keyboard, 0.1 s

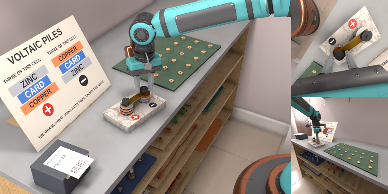R 1 694 1002, 0 100 0, -93 0 -37, 36. Camera 775, 0 59 81, 100 -1 0

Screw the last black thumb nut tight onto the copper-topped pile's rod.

> q12
